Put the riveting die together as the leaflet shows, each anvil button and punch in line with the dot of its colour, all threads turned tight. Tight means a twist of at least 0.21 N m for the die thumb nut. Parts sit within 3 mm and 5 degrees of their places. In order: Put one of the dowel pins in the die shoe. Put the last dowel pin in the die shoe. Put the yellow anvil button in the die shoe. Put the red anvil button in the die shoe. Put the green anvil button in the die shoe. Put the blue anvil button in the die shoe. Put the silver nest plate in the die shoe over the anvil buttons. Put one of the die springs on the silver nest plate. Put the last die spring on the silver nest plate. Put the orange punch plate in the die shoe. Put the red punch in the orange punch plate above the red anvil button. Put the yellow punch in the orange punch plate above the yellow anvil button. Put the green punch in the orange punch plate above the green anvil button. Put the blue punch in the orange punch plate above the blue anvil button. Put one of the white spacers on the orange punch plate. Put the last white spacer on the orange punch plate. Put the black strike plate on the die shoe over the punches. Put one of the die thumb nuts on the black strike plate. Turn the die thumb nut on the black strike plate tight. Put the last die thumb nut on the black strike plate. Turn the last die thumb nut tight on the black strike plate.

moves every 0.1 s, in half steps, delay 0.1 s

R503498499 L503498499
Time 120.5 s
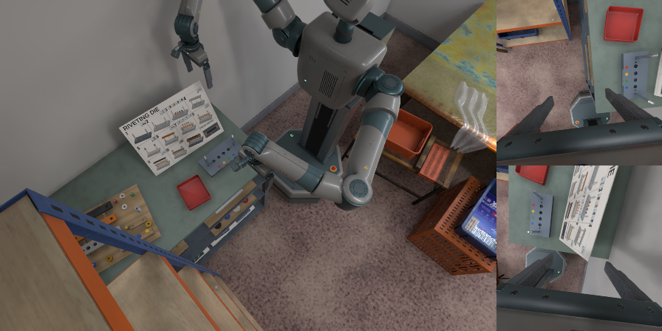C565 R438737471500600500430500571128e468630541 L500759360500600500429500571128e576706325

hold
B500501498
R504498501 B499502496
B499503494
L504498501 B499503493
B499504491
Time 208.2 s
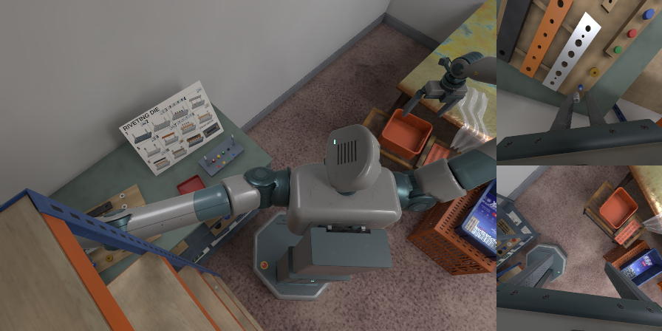C565 R671737419500600500600500497128e697630349 L325793279494597475597500478028e405690291

hold
hold
hold
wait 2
L502514502
L503532504
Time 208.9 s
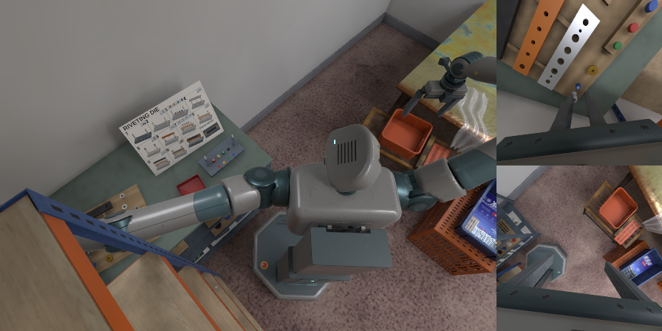C565 R670737419500600500600500497128e697630349 L325794278494597474597500478028e405691291

L501550504
L500558502
L500554500
L502542500
L502524500500500502500
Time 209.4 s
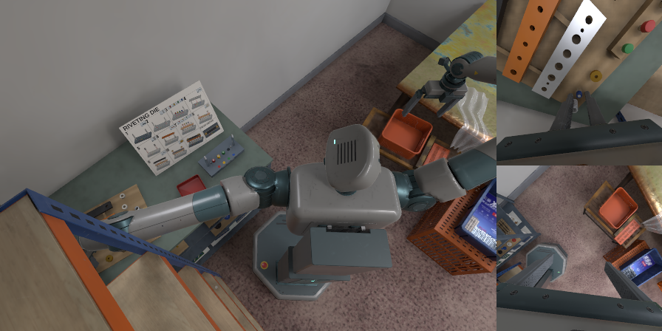C565 R670737419500600500600500497128e697630349 L325805279495597475597500478028e403699293

hold
hold
hold
hold
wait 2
L502498498500500500471
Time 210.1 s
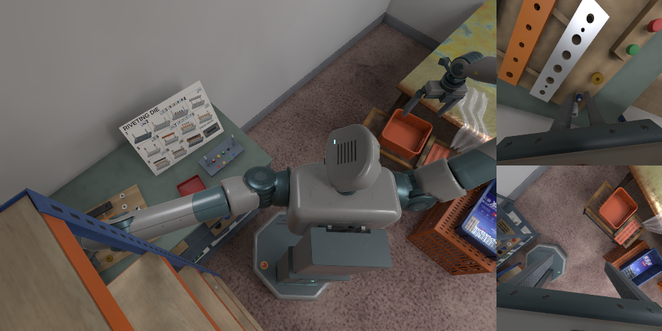C565 R670737419500600500600500497128e697630349 L325806279494597475597500478028e403700293

hold
hold
hold
L502486500
L502466500
L501440506500498500500
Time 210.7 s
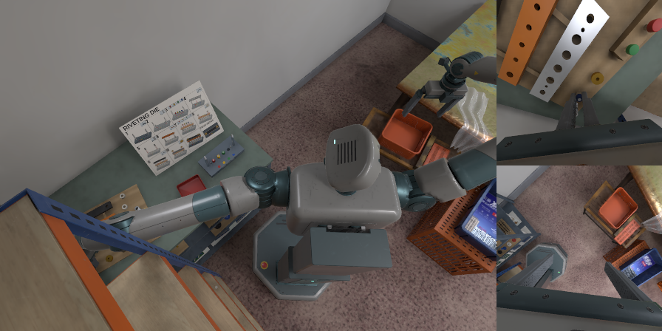C565 R670737419500600500600500497128e697630349 L325806279494597475597500478014e403700293

L499414520502494500500e505442505
L497408553502488500500
L492420588502480500500
L493442620500474500500
L495460638500470500500
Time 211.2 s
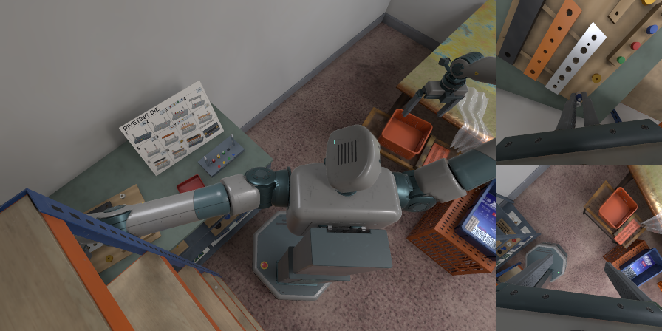C565 R671737419500600500600500497128e697630348 L324790287496597475599501485014e404689295

L503472647500466500500
L511478646500464500500
L521480645500460500500
L531482643502458500500
L542484639502456500500
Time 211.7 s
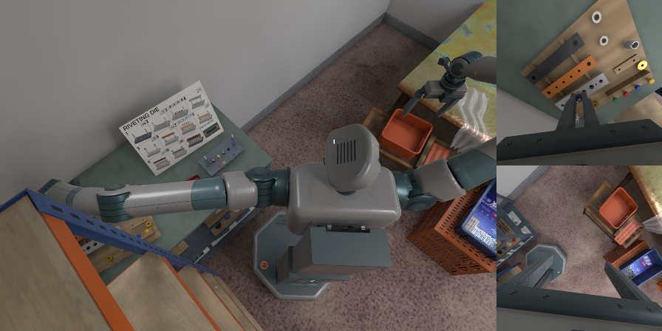C565 R670737419500600500600500497128e697630348 L325785317502596474600501509014e400689311

L554484638502456500500
L565484630500454498500
L577482626502452498500
L588482619502452498500e499488520
L597480611502450500500e501478510
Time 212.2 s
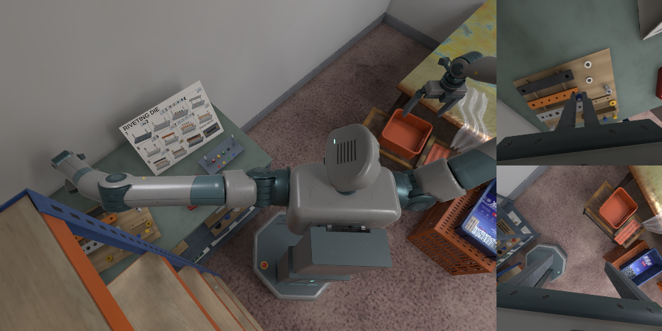C565 R670737419500600500600500497128e697630348 L336782344510597476592500540014e399689319

L604480602502450500500
L613480597502450500500
L620480590502450498500
L625480583502450498500
L628480577502450498500
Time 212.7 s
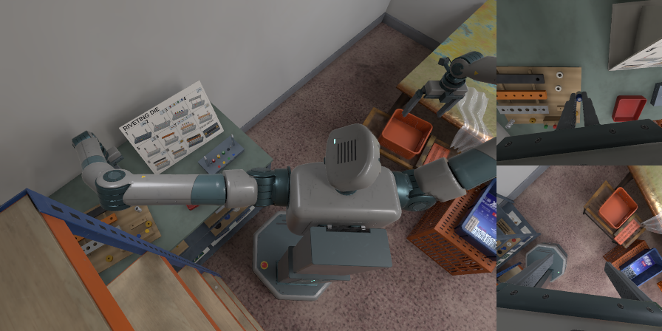C565 R671737419500600500600500497128e697630348 L360778367518597482570501571014e400683319

L632482572502452498500
L635482568502452498500
L636482563502452498500
L638482561502452498500
L638482559502452498500
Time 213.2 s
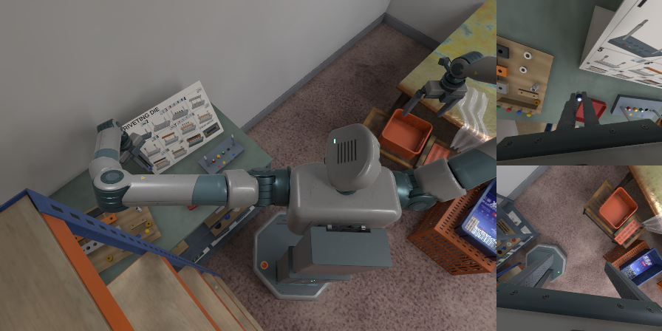C565 R671737419500600500600500497128e697630348 L384776380522597488546501589014e401678317

L639482557502452498500
L641482557502452498500
L641482557502452498500
L641482555502454498500
L639482557502454498500
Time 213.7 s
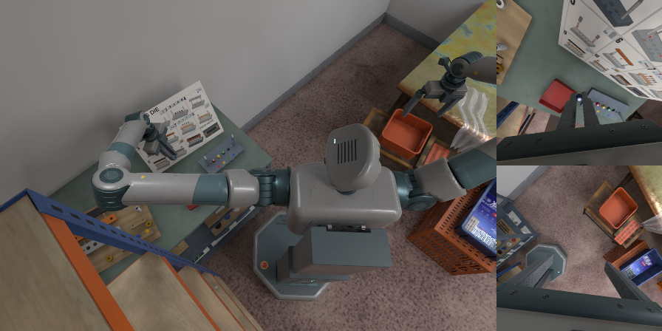C565 R671737419500600500600500497128e697630348 L411772392525597496514500599014e402674317

L639482557502454498500
L640482559502452498500
L640482559502452498500
L638486561501452496500e484554555
L637492565502452498500e477586568
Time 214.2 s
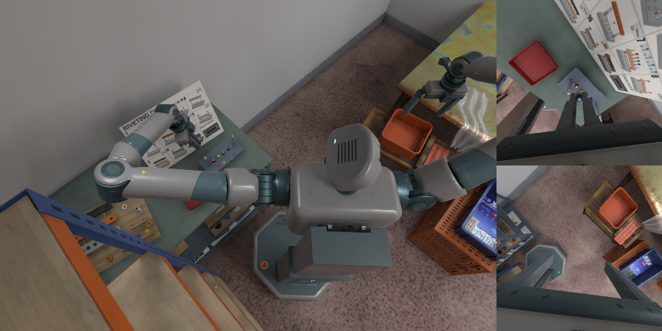C565 R671737419500600500600500497128e697630348 L439769404524597504482500598014e402675323

L628508564502454498500e475626578
L618532562502456498500
L592562549502466498500
L557592530502478498500
L526612512
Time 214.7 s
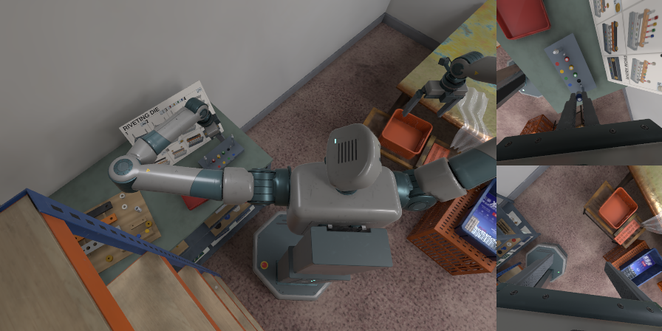C565 R671737419500600500600500497128e697630348 L463777417523597512454501589014e397706340

L510620503
L506610499
L506588501
L505558503
L504530501
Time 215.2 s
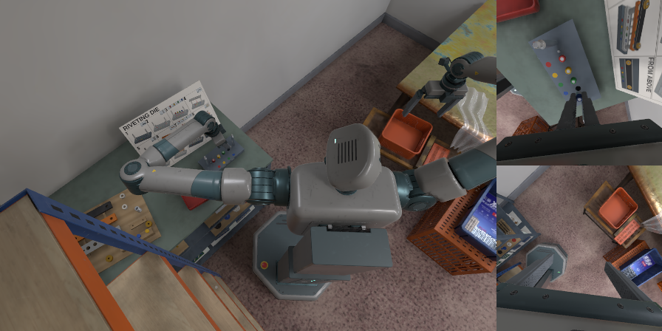C565 R671737419500600500600500497128e697630348 L464797418524596512452500588014e398716342

L502510500
hold
hold
hold
hold
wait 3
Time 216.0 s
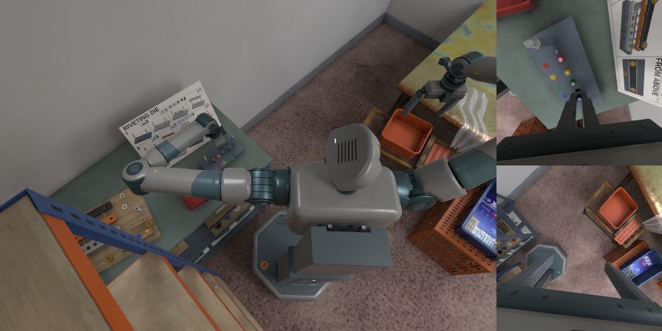C565 R671737419500600500600500497128e697630348 L465799418523596512452500588014e399719343

L501508496
L501518496
L501524496
L501522496
L501522496
L501522496
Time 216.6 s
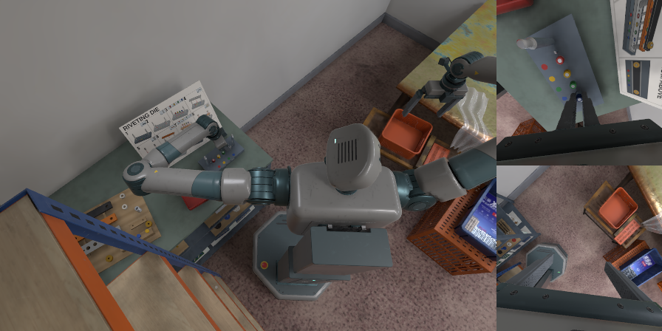C565 R671737419500600500600500497128e697630348 L465802418523596513452500588014e399720343

L501524496
hold
hold
hold
hold
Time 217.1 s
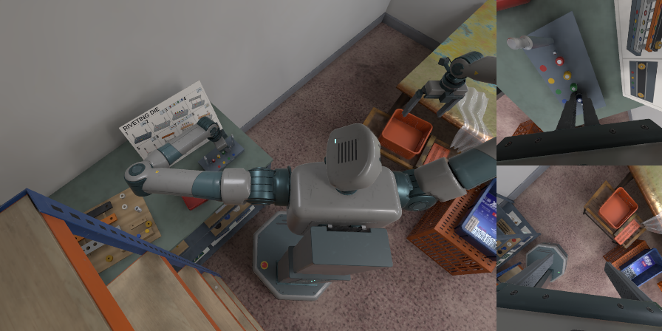C565 R671737419500600500600500497128e697630348 L465806418523596512452500588014e399723343

hold
hold
hold
L500498498500500500540
L500498498500500500540
L500498498500500500540
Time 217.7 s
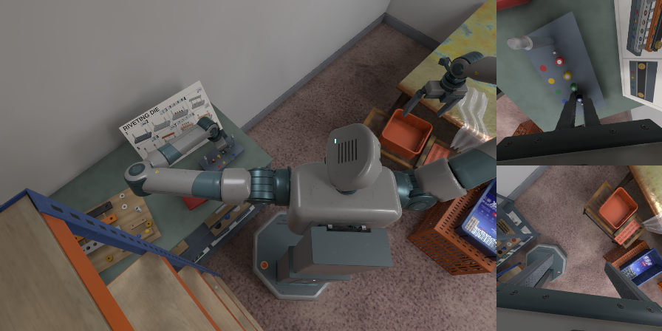C565 R671737419500600500600500497128e697630348 L465805417523596512452500588048e399722343

L498500500500500500510
hold
hold
L502488498
L502468498
L502436498
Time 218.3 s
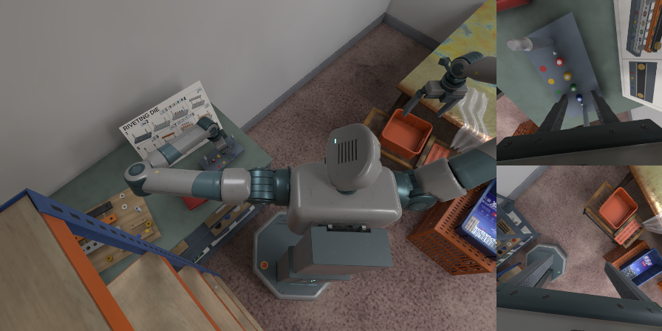C565 R671737419500600500600500497128e697630348 L465805418523596512452500588058e399722343

L500402498
L497378496
L496362499
L471374492500500502500
L431402486498500502500
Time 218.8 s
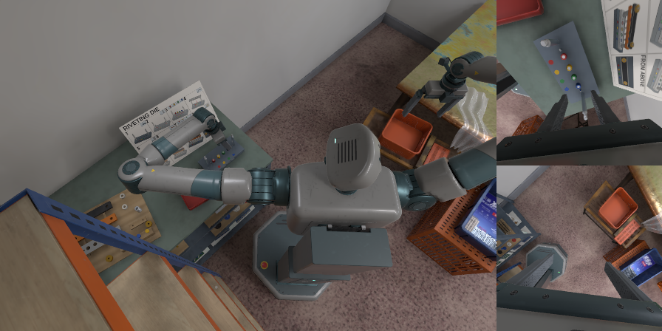C565 R671737419500600500600500497128e697630348 L464784418523596513452500588058e398709341

L393438475497500505500
L370466470
L359486463499498504500
L355496462499498504500
L356504456499498506500
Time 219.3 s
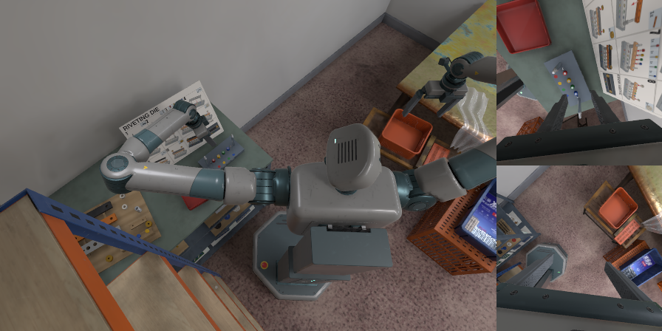C565 R671737419500600500600500497128e697630348 L442774413521597511452500588058e400678329

L358506452497498507500
L361508447497498507500
L363508443497498507500
L366510436497498507500
L367510430497498507500
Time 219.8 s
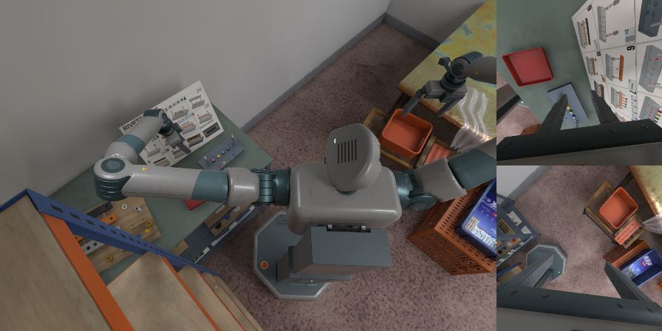C565 R671737419500600500600500497128e697630348 L414776403518598510451500587058e403670320

L370510426497498507500
L372508423497498507500
L377508419495498509500
L381510414
L384510407495498507500
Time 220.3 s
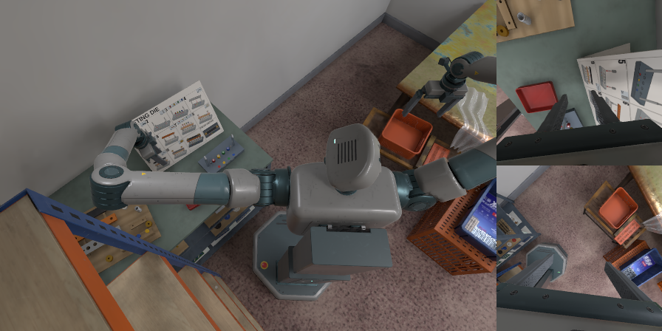C565 R670737419500600500600500497128e697630348 L388778389514599508450500586058e405668314

L387508403497498507500
L391508398497498507500
L394508394497498508500
L400510391
L403508387495498507500
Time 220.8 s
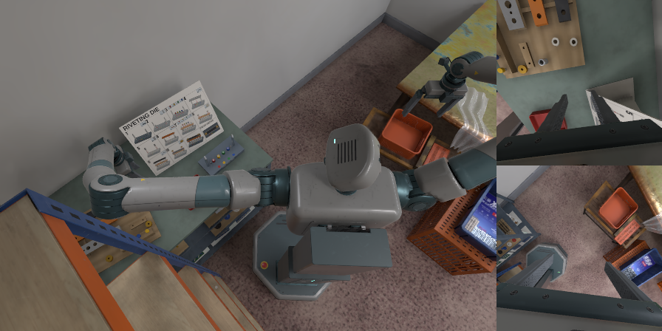C565 R670737419500600500600500497128e697630348 L367780371511599507449500586058e405670309

L409508384495500507500
L412508381495498507500
L416508377495498507500
L421508374497498507500
L425508369497498507500
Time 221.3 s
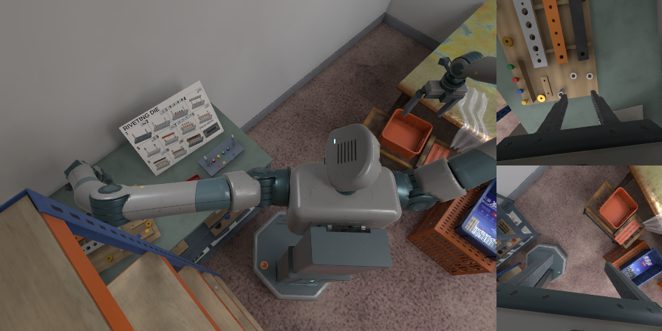C565 R670737419500600500600500497128e697630348 L346783346507600504448500585058e405675302

L429508369497500507500
L432512366495498507500
L438516365495498507500
L443524369
L450532376497500505500
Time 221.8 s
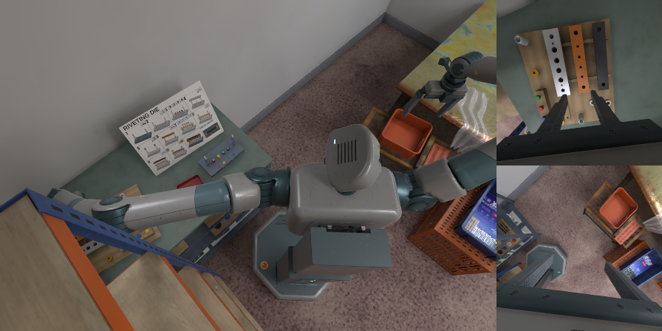C565 R670737419500600500600500497128e697630348 L332786319503600502447500585058e404683297

L461538394497500505500
L473540423
L485532454
hold
hold
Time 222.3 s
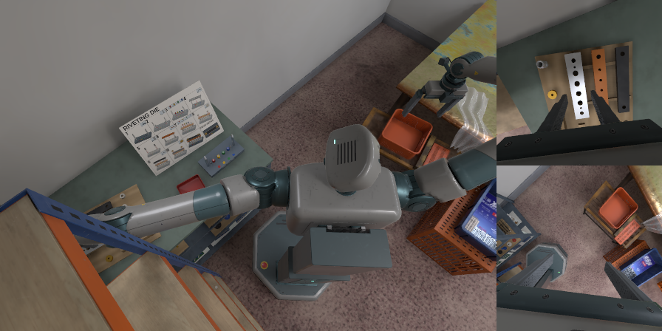C565 R670737419500600500600500497128e697630349 L325793303501600501447499585058e403693295

hold
L502498498
hold
hold
hold
L502516498
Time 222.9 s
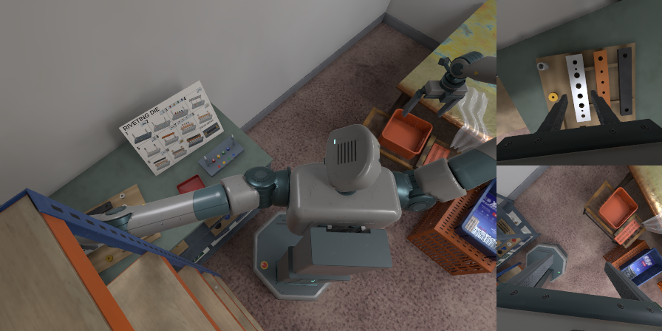C565 R670737419500600500600500497128e697630349 L325794302501600501447500585058e403694295

L502536498e500532498
L500558498498500502500e498548498
L500568500e496558499
L500562500e496556501
L500548500
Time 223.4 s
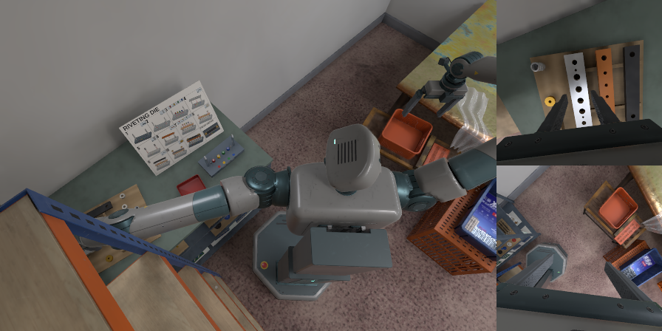C565 R670737419500600500600500497128e697630349 L325804302500600500447500585058e402703295

L502528498
hold
hold
hold
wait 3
L502498500500500500460
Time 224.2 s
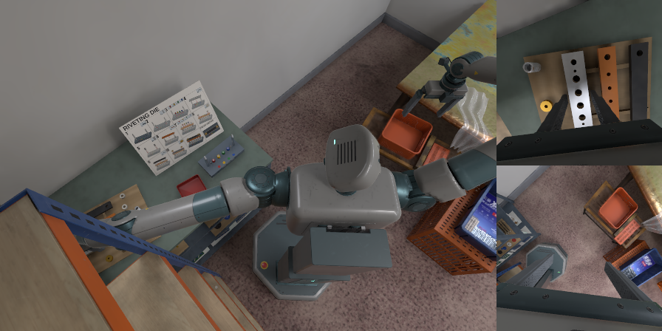C565 R670737419500600500600500497128e697630348 L325808302500600500447500585058e402706295

L502496500500500500460
L502496500500500500460
L502496498500500500490
L502496498500500500490
L502496498500500500490
L502486498
L502470500
L502444498
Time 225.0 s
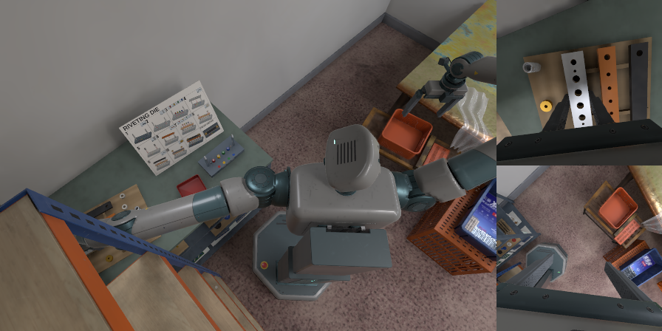C565 R670737419500600500600500497128e697630348 L325808302500600499447500585046e402706295

L504418497
L504408497
L504416497
L502440500502500500500
L502466500
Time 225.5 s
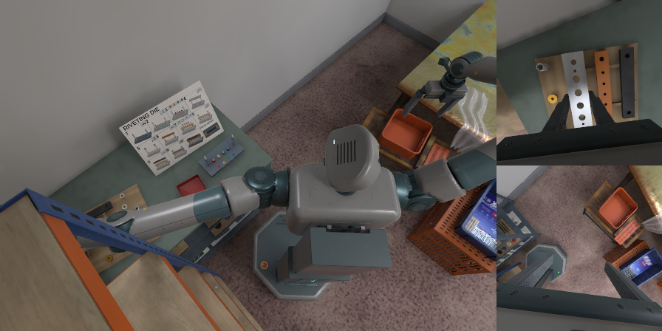C565 R671737419500600500600500497128e697630348 L325793302500600499447500585046e404695292

hold
hold
hold
hold
hold
hold
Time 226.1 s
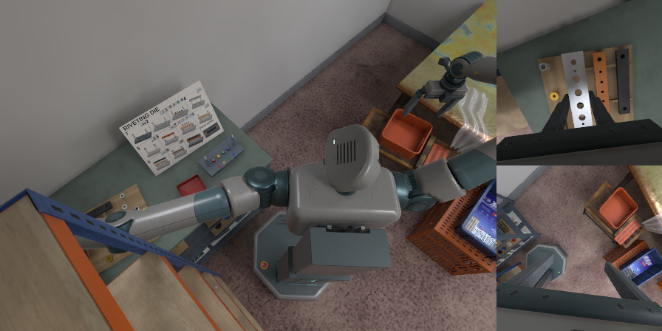C565 R670737419500600500600500497128e697630348 L325791302500600500447500585046e404694292

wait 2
Le499494506
Le496486515
L504494497e497480519
Le494476527
Le492478529
hold
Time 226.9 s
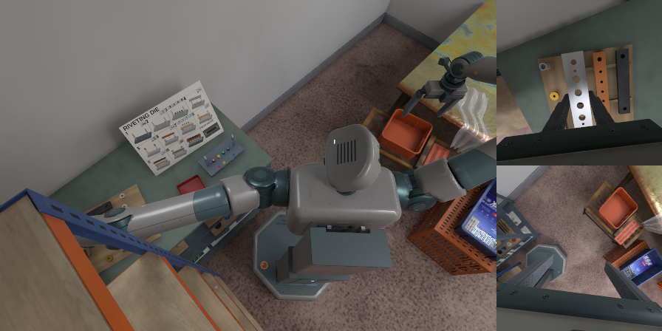C565 R670737419500600500600500497128e697630349 L325791302500600500447500585046e403690295

Le495490519
hold
hold
hold
hold
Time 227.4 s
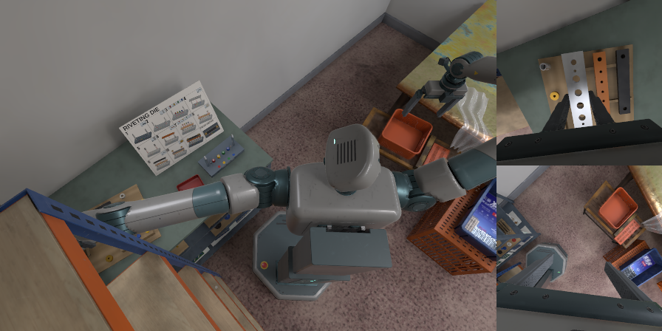C565 R670737419500600500600500497128e697630349 L325791302500600500447500585046e403689298

L511480507
L521466519e513466480
L543452544
L564448570502504500500
L583454589502508500500
